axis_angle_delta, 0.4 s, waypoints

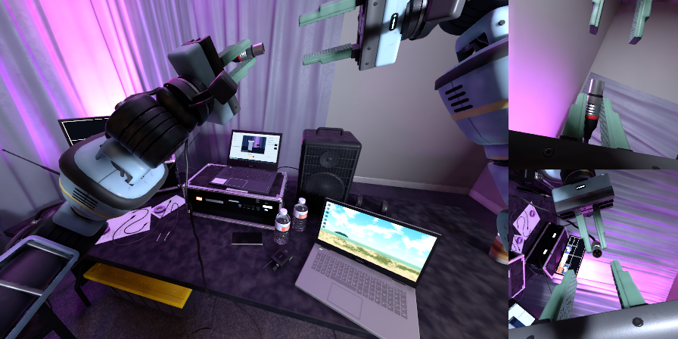R 497 26 755, 4 98 -20, -41 19 89, 44. L 493 130 738, 78 -38 49, 44 -21 -87, 18. Head 14 26. Camera 138 23 696, 87 22 -44, 25 -97 0

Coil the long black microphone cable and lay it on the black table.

right position: 0.1 3.3 -0.4; rotation: -0.11 -0.99 0.11 0.7
left position: 0.0 -0.1 0.1; rotation: 0.84 -0.40 -0.36 0.2; gripper: 0.0
head: 0.0 0.2
